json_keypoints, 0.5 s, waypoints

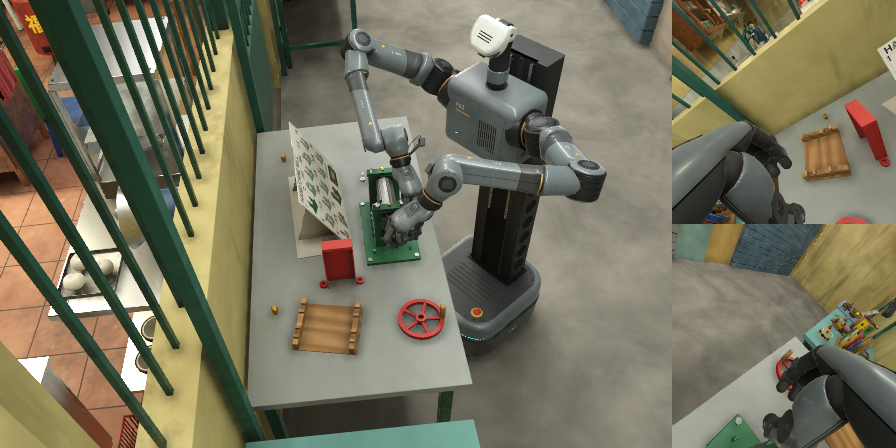R 426 25 218, 2 0 -100, 34 94 0, 31, tips 24 29 122, 26 76 125, 6 76 124, -13 40 67. L 627 202 360, 0 0 -100, -93 37 0, 42, tips 17 -17 124, 26 -76 125, 6 -76 124, -13 -40 67. Base. Camera 1339 969 1547, -38 -57 -73, -78 62 -9
{"right": {"points": [424.1, 25.9, 337.7, 417.2, 1.5, 217.7, 434.7, 49.4, 217.8], "thumb": [23.6, 28.6, 122.1], "index": [26.2, 76.1, 124.7], "middle": [5.6, 76.1, 124.3], "ring": [-13.1, 40.4, 66.7]}, "left": {"points": [626.2, 202.1, 480.4, 597.8, 213.7, 360.4, 655.4, 191.0, 360.5], "thumb": [16.6, -17.4, 123.8], "index": [26.1, -75.5, 124.8], "middle": [5.6, -76.2, 124.3], "ring": [-13.1, -40.0, 66.8]}, "base": [0.0, 0.0, 0.000]}

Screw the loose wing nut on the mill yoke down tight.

{"right": {"points": [426.3, 12.1, 362.7, 421.1, -11.6, 242.8, 433.9, 34.3, 242.7], "thumb": [17.6, 26.6, 122.4], "index": [25.7, 71.1, 124.2], "middle": [5.6, 71.2, 123.8], "ring": [-13.3, 40.5, 66.2]}, "left": {"points": [626.4, 201.4, 479.6, 598.1, 212.5, 359.4, 655.9, 190.0, 359.8], "thumb": [17.4, -17.6, 123.9], "index": [26.2, -75.6, 124.8], "ring": [-13.3, -40.1, 65.9]}}
